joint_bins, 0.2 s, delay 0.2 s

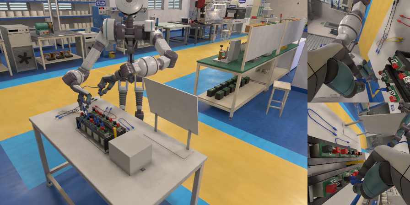R joints 32 29 -10 89 68 -62 -90, 780 -273 199, 66 2 -75, 10 99 12, 0, tips 22 45 153, 25 72 154, 9 56 79. L joints 79 21 -76 72 121 -55 -113, 761 -147 316, 42 -52 -74, 69 72 -11, 0, tips 22 -43 153, 24 -70 155, 9 -55 79. Torso joints 568. Base. Camera 2136 180 920, -90 3 -44, 2 100 3

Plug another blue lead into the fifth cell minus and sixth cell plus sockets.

128 128 128 128 128 128 128 0 128 128 128 128 128 128 128 128 128 128 127 128 127 128 128 128 0 128 128 128 128 128 128 128 128 128 128 128 128 128
